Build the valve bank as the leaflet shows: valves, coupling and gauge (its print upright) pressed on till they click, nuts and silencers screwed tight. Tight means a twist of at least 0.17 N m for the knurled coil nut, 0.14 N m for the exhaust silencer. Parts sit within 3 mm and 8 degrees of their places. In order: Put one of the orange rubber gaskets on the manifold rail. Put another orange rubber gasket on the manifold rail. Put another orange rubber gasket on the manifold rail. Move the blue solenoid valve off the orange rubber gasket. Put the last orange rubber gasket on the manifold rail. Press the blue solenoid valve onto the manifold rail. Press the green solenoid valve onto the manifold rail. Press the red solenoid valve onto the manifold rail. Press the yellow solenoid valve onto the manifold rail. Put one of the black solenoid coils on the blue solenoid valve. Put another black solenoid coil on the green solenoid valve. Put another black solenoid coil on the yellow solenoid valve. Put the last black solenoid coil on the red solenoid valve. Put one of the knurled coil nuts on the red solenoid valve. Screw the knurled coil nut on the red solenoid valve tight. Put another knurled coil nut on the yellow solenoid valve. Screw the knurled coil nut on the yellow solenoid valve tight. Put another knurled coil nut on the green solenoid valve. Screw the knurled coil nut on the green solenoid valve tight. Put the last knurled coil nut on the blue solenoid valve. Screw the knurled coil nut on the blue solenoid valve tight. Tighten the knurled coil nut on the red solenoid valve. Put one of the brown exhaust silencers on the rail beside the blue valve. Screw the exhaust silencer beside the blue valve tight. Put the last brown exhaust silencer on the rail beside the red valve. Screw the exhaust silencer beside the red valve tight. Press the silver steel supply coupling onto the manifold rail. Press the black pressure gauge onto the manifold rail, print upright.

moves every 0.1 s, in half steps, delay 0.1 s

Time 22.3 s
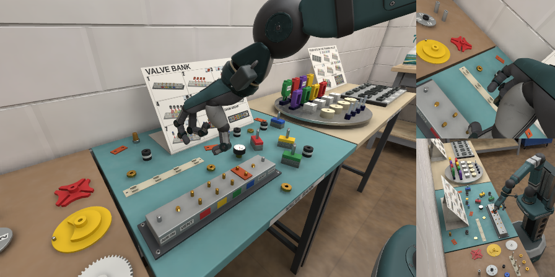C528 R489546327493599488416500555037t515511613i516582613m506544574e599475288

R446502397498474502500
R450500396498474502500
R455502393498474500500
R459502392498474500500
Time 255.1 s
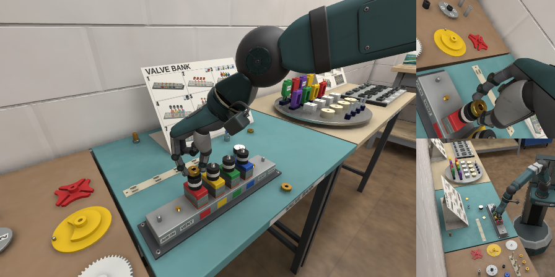C528 R488556328500600500410500544003t504533625i527558625m507545569e593486280

Rt510505498i494495497
Rt511506498i494494497
Rt510507498i494493498
Rt509508498
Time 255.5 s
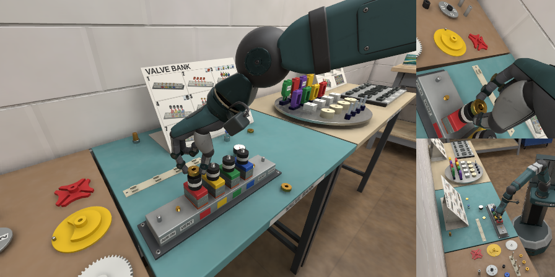C528 R488556329500600500410500544009t511529624i519562625m506545569e593486280

Rt508509498
Rt503499500i498501500
Rt502496499i498504499
Rt501495499i499505499
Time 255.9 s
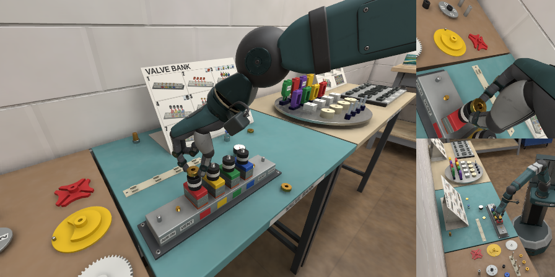C528 R488556328500600501410500544012t516527624i515564625m507545570e593486280

Rt496497500i503503500
Rt489500500i510500500
Rt485505500i514495500
Rt487507500i513493500
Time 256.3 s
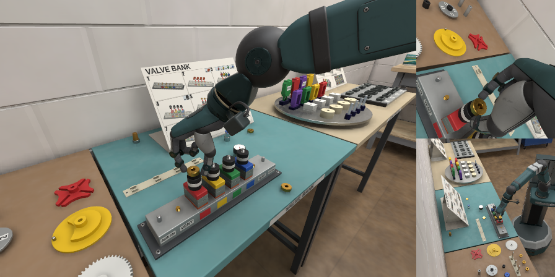C528 R488556329500600500410500544016t509525624i522566625m507545570e593486280

Rt494508500i505493500
Rt502509500i498491499
Rt507510499i494490497
Rt508506500i495493498
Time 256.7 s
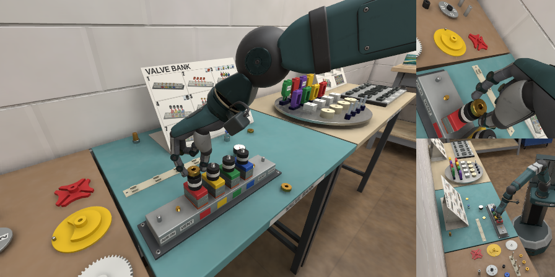C528 R488556329500600500410500544002t502534624i529557625m507545570e593486280

hold
Rt508505499i496495498
Rt509505499i495495498
Rt510504498i494495497
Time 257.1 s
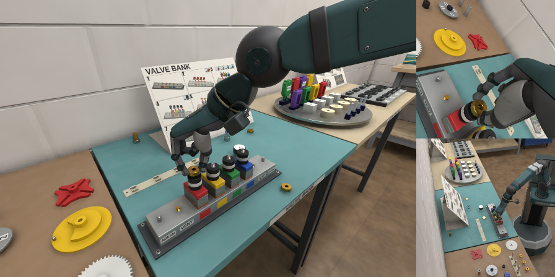C528 R488556329500600500410500544004t504533624i526559625m507545570e593486280

Rt511505498i494495497
Rt511506498i494494497
Rt510508498i494493498
Rt509509498
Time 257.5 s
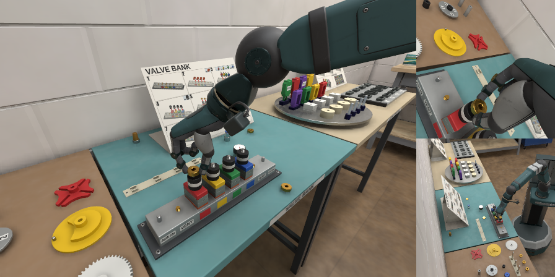C528 R488556328500600500410500544009t511529624i519562625m507545570e593486280

Rt505500500i497501500
Rt503497500i499503500
Rt502496499i500504499
Rt498497499i501503499
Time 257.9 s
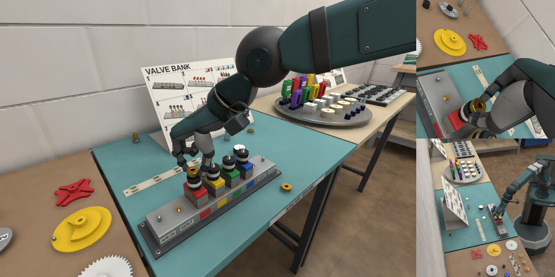C528 R488556328500600500410500544014t517526624i515565625m507545570e593486280

Rt491499500i507501500
Rt486503500i513497500
Rt485507500i514493500
Rt491508500i508493500
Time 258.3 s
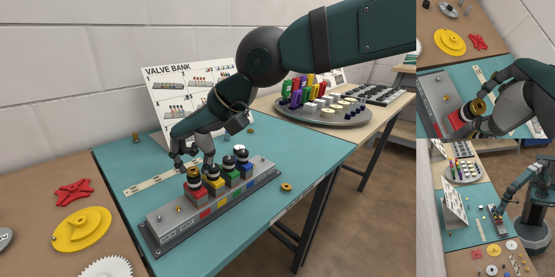C528 R488556329500600500410500544012t503528624i528564625m507545570e593486280

Rt499509500i501492499
Rt506510499i496491498
Rt508509499i494490498
Rt508505499i495493498
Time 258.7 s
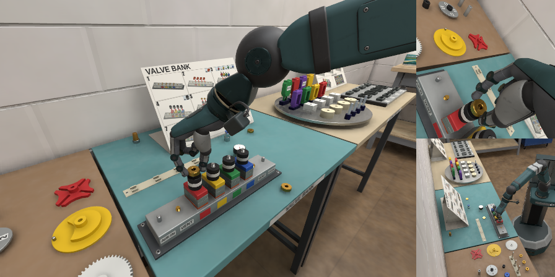C528 R488556329500600500410500544001t502535624i529558625m507545570e593486280

Rt508504500i495494498
Rt509504499i495494497
Rt510504499i494494497
Rt511505498i494494497
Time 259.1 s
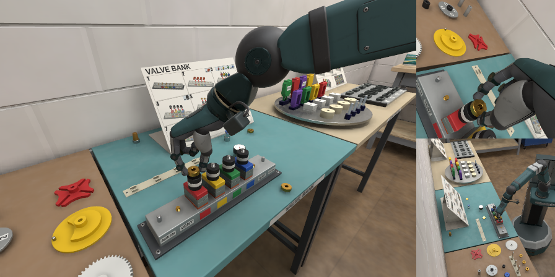C528 R488556329500600500410500544005t505533624i525560625m507545570e593486280

Rt511506498i493493497
Rt511507498i494492497
R502500500t510508498
hold
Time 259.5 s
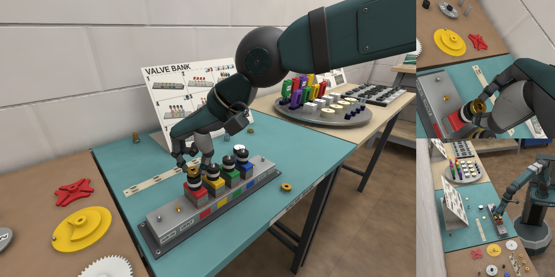C528 R488556329500600501410500544010t514529624i516563625m507545570e593486280

Rt504498500i499501500
Rt502495500i499504500
Rt500495500
Rt494497500i504502500
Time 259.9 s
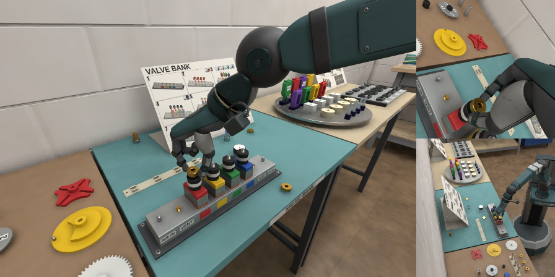C528 R488556328500600501410500544014t517526624i515566625m507545570e593486280

Rt488501500i511499500
Rt484506500i514495500
Rt488508499i511493499
R500500502t496508499i504492499
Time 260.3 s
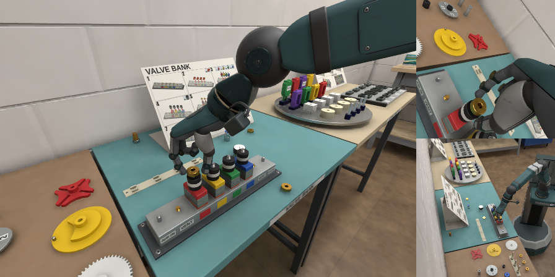C528 R488556328500600500410500544009t501529624i530562625m507545570e593486280

Rt504509499i498491498
Rt507510499i494490498
Rt508506500i495493498
Rt507504500
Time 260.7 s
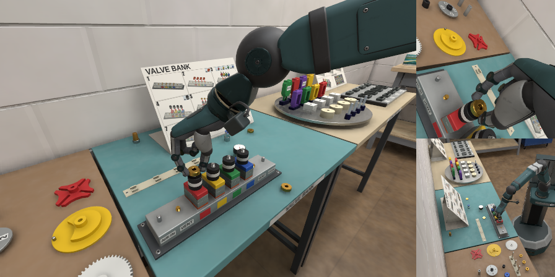C528 R488556329500600501410500544001t503535624i528557625m507545570e593486280

Rt508504500i495495498
Rt509504499i495495498
R500500498t510505498i494495497
Rt511506498i494495497
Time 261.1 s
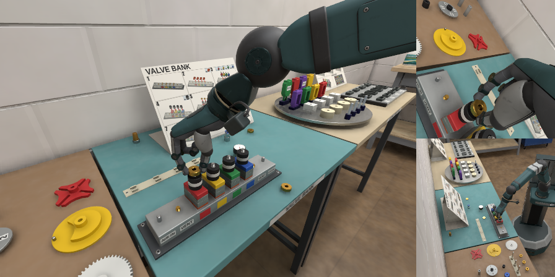C528 R488556329500600501410500544006t506532624i524560625m507545570e593486280

Rt511507498i494494497
Rt510507498i495493498
hold
Rt504499500i497501500
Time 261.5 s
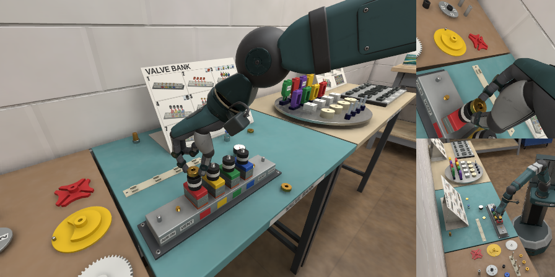C528 R488556328500600500410500544009t514530624i517563625m507545570e593486280

Rt502496500i498503500
Rt502495500i499504500
Rt497496500i502503500
Rt491499500i509501500
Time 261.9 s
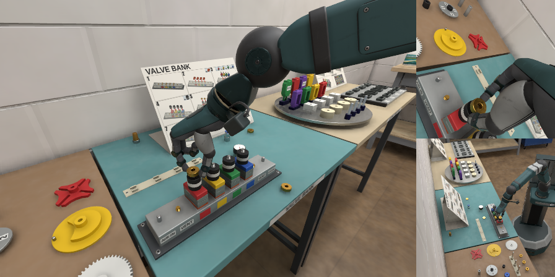C528 R488556328500600500410500544016t516525625i516567625m507545570e593486280

Rt485504500i513496500
Rt485507499i513493499
Rt492508499i507492499
Rt501509500i500492499
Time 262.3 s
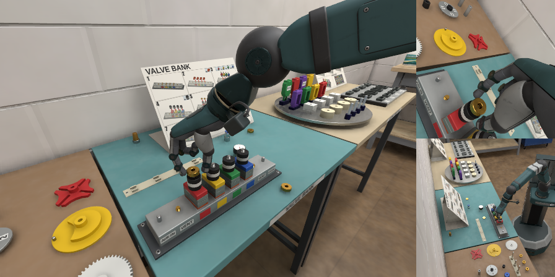C528 R488556328500600500410500544007t500530624i531561625m507545570e593486280

Rt507510499i495491498
Rt508509499i494491497
Rt508505500i496494498
R500500500t508504500i496495498
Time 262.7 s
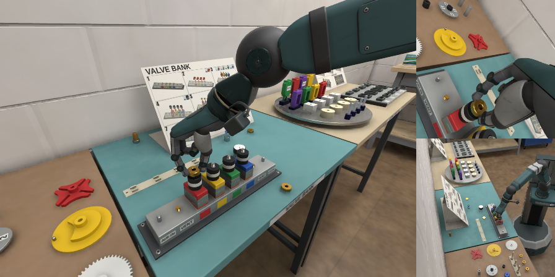C528 R488556329500600500410500544001t503535624i528557625m507545570e593486280

Rt509504499i495495498
Rt510504499i494495498
Rt510505498i493495497
Rt511506498i493494497
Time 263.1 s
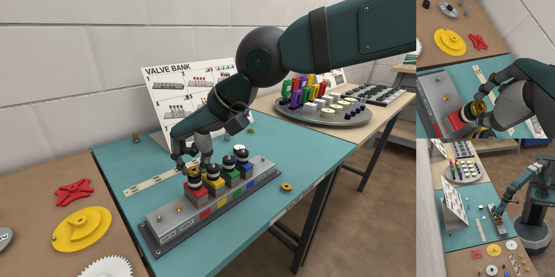C528 R488556329500600501410500544006t506531624i524560625m507545570e593486280

Rt511508497i494493497
Rt510509498
Ri499492498
Rt503498500i499502500
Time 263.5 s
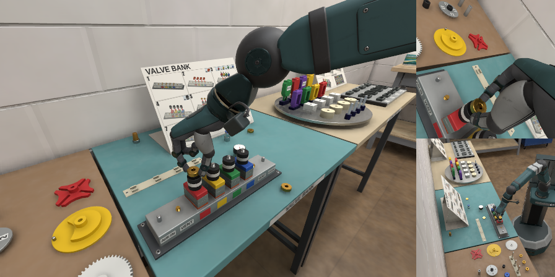C528 R488556329500600500410500544010t515529624i516563625m507545570e593486280

Rt502495500i499505500
Rt499495500i500504500
Rt493498500i506502500
Rt487502500i512497500
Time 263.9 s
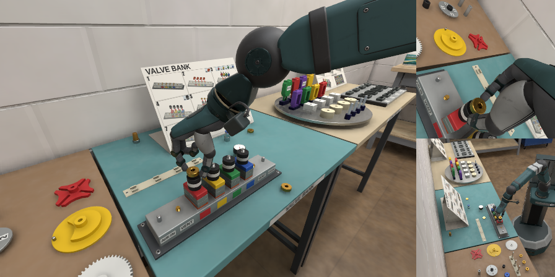C528 R488556328500600500410500544017t516524625i516567625m507545570e593486280

Rt484507500i514494500
Rt490508499i510492499
Rt498509499i503492499
Rt505509499i497491498
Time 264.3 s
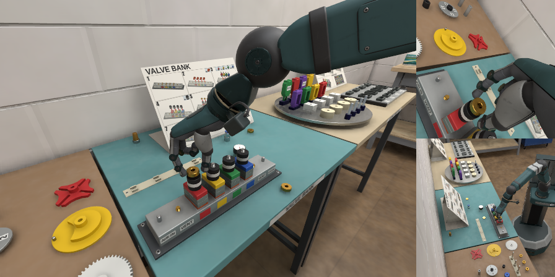C528 R488556329500600500410500544007t500531624i531561625m507545570e593486280

Rt508510499i494490498
Rt508505500i495493498
Ri495494498
Rt508504499i494494497
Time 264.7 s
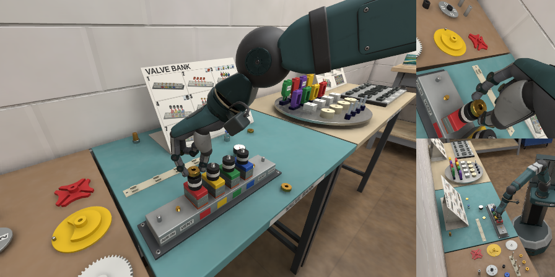C528 R488556328500600501410500544003t503534624i528558625m507545570e593486280

Rt509505498i494495497
Rt510505498i493495497
Rt511506498i494494497
Rt510507498i494493498
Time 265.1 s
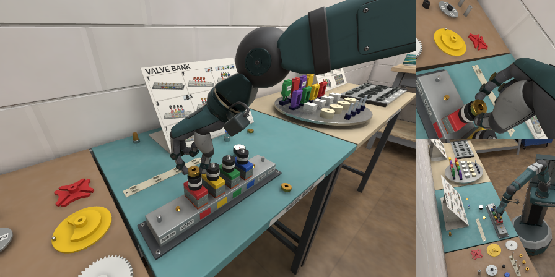C528 R488556329500600500410500544008t509530624i521562625m507545570e593486280

Rt509508498i496492498
Rt507509498
Rt503499500i498501500
Rt502496500i499504500
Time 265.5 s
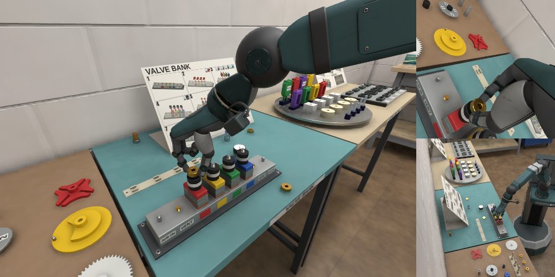C528 R488556329500600501410500544010t516529624i516563625m507545570e593486280

Rt500495500i499504500
R500502500t496496500i504503500
Rt489500500i510500500
Rt485505500i514495500
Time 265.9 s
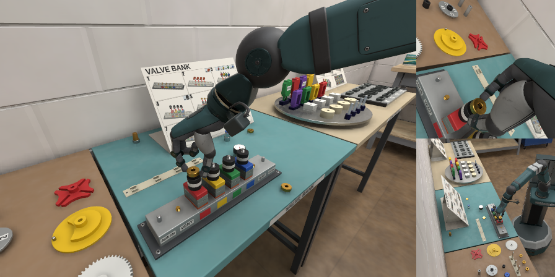C528 R488557328500600500410500544017t512524625i520567625m507545570e593486280

Rt486508499i512493499
Rt494508499i505492499
Rt502509499i498492498
Rt507510500i494490498
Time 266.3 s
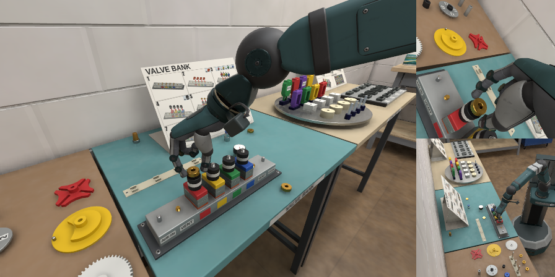C528 R488557328500600500410500544005t500532624i531559625m507545570e593486280

Rt508506500
Rt508505500i496494499
Rt508504499i496495498
Rt509504499i495495497
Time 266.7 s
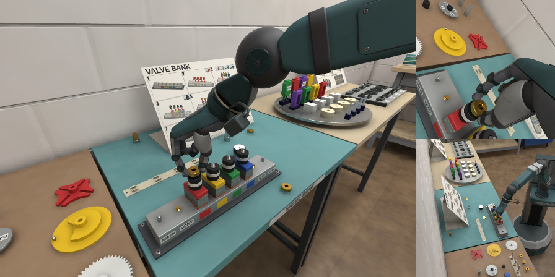C528 R488556328500600500410500544002t504534624i527558625m507545570e593486280

Rt510504498i494495497
Rt511505498i494495497
Rt511506498i494494497
Rt510508498i494493497
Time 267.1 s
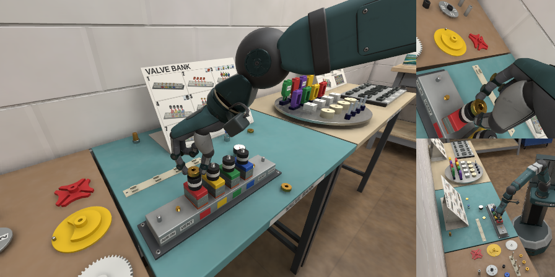C528 R488557328500600500410500544008t510530624i520562625m507545570e593486280

Rt508509498i496492498
Rt504500500i497501500
Rt503497500i499503500
Rt502495500i499504500
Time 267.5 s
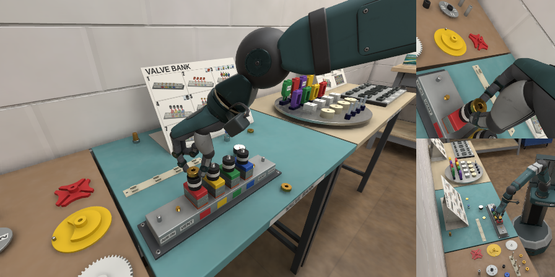C528 R488557328500600500410500544012t516528625i515564625m507545570e593486280

Rt499496500i501503500
Rt492499500i508501500
Rt486503500i513497500
Rt485507500i514494500
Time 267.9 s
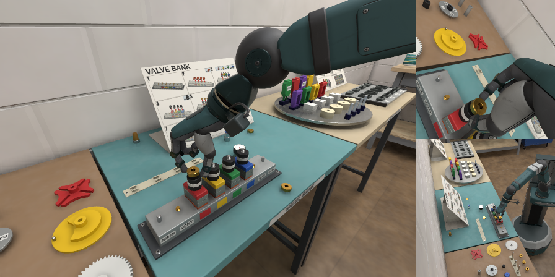C528 R488557328500600500410500544016t512525625i520567625m507545570e593486280

Rt491508499i508493499
Rt499509499i501492499
Rt505510499i495490498
Rt507509499i494490498
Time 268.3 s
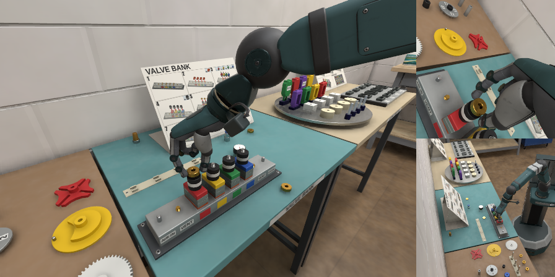C528 R488557328500600500410500544003t501534624i530558625m507545570e593486280

Rt508505500i496494498
Ri496494498
Rt509504499i495495497
Rt510504498i494495497
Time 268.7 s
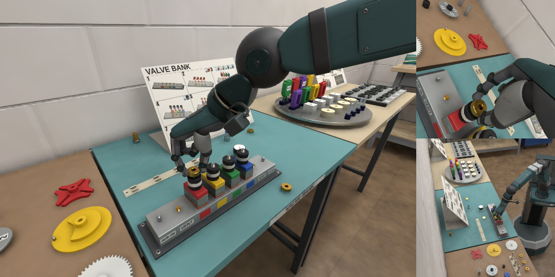C528 R488556329500600500410500544003t504533624i527558625m507545570e593486280

Rt511505498i494495497
Rt511506498i494494497
Rt511507498i494493498
Rt510509498i495492498
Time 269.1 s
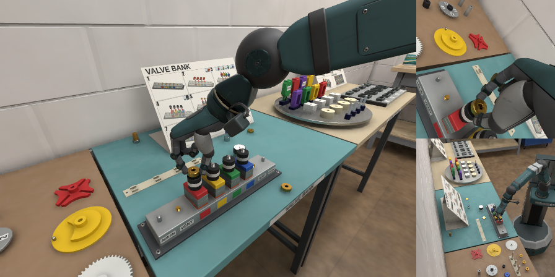C528 R488557328500600500410500544010t511529624i519563625m507545570e593486280

hold
Rt503498500i498501500
Rt502495500i500504500
Rt500495500
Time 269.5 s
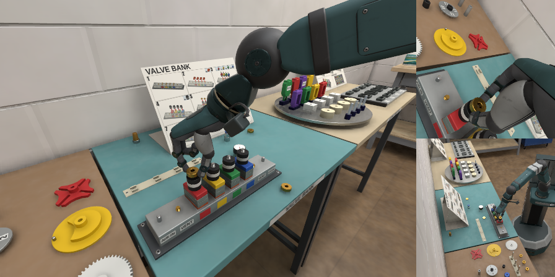C528 R488557329500600501410500544013t517527624i515565625m507545570e593486280

Rt495497500i505502500
Rt488501500i511499500
Rt484506500i514495500
Rt488508499i511493499
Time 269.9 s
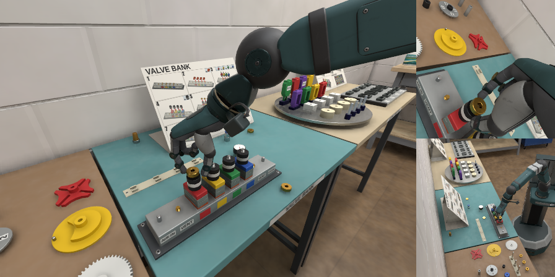C528 R488557328500600500410500544014t505526625i526565626m507545570e593486280

Rt496508500i504492499
Rt503509499i497491498
Rt507510499i494490497
Rt508506500i495493498
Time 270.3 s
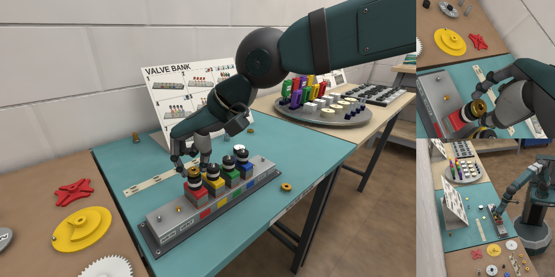C528 R488557328500600500410500544002t502535624i529557625m507545570e593486280

hold
R500500502t508504499i495495498
Rt509505499i494495498
Rt510505498i493495497
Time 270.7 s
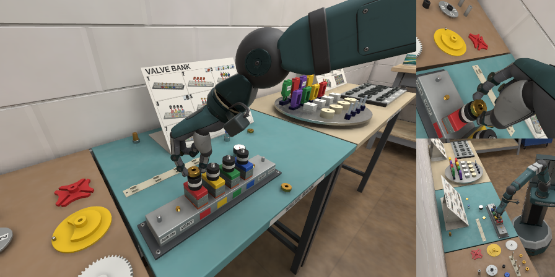C528 R488557329500600501410500544005t505532625i525559625m507545570e593486280

Rt511506498i494494497
Rt510507497i494493497
Rt509508497
Rt507509498i497492498
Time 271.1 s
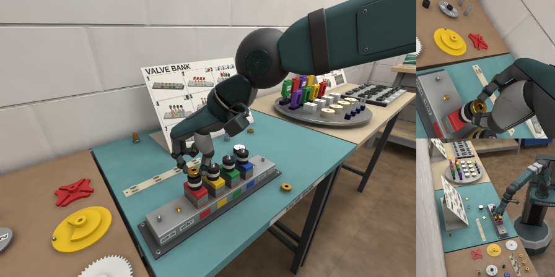C528 R488557329500600501410500544009t512529624i518562625m507545570e593486280

Rt504500500i498501500
Rt502497500i499504500
Rt501495500i499505500
Rt497496500i502504500
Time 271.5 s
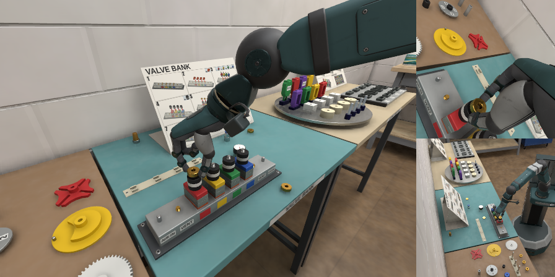C528 R488557329500600501410500544014t517526624i515566625m507545570e593486280

Rt490499500i508501500
Rt485504500i513496500
Rt486508500i514493500
Rt493508499i508492499
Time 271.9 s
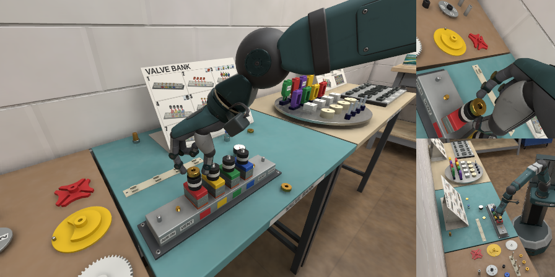C528 R488557329500600501410500544012t502528625i528564625m507545570e593486280

Rt501509499i500491498
Rt506510499i494490498
Rt507509499i494491498
Rt507505500i495494499
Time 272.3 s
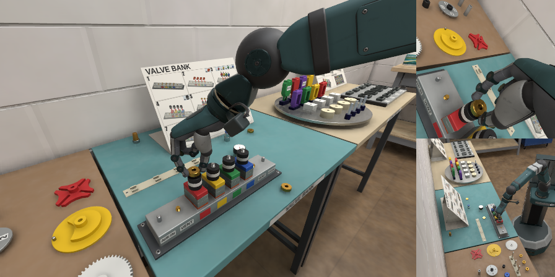C528 R488557329500600501410500544001t502535624i528556624m507545570e593486280

Rt508504500i496495498
Rt509504499i495495497
Rt510504498i494496497
Rt511505498i494495497
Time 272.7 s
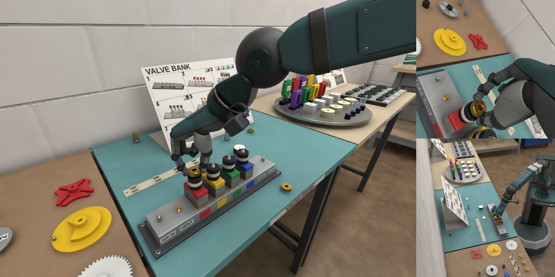C528 R488557329500600501410500544005t505532624i524559625m507545570e593486280

Rt511506498i494494498
Rt511508498i495493498
hold
Rt507510498
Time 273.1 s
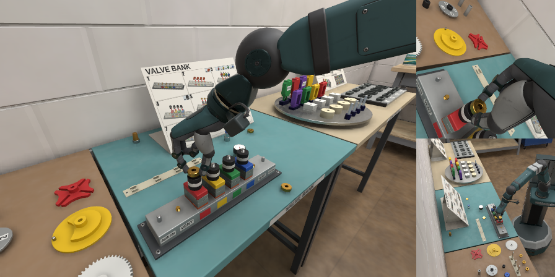C528 R488557329500600501410500544010t514529625i517562625m507545570e593486280

Rt503498500i498503500
Rt502495500i498505500
Rt500496500i500504500
Rt494498500i506502500
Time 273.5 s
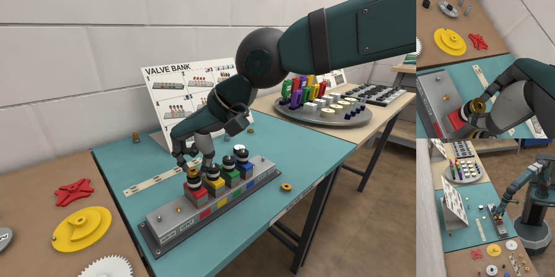C528 R488557329500600501410500544015t517526625i515566625m507545570e593486280

Rt487502500i512498500
Rt484506499i514494499
Rt489508499i510493499
Rt497509499i502492499
